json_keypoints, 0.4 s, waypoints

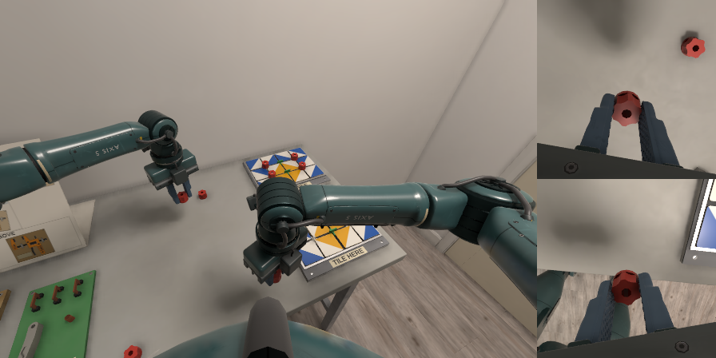R 327 -14 120, 1 1 -100, 67 -74 0, 25. L 547 235 114, 0 1 -100, 69 -73 -1, 26. Base. Head 0 42. Camera 113 -1 572, 74 0 -67, 0 -100 0
{"right": {"points": [326.3, -14.9, 240.2, 311.7, 3.0, 120.3, 342.3, -30.7, 120.2]}, "left": {"points": [546.8, 233.7, 234.0, 562.6, 218.4, 113.9, 531.4, 251.6, 114.2]}, "base": [0.0, 0.0, 0.000], "head": [-0.002, 0.741]}

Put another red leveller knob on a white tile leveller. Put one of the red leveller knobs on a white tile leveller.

{"right": {"points": [319.9, -120.9, 238.7, 310.5, -118.1, 118.7, 330.1, -121.7, 118.7]}, "left": {"points": [515.8, 125.8, 233.6, 525.1, 121.8, 113.6, 507.1, 131.1, 113.6]}, "base": [0.1, 0.0, 0.000], "head": [-0.003, 0.740]}
